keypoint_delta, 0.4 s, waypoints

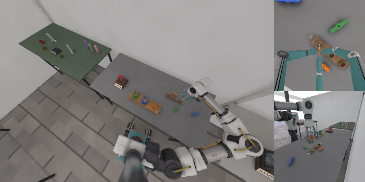R 451 837 307, 0 100 0, -94 0 33, 16, tips 0 -14 199, 12 7 200, -13 7 200. Base. Camera 943, -1 91 42, 100 1 0

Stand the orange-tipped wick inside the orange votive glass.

R501526500492499502506499497t500504500i496497500m504497500 B500500500
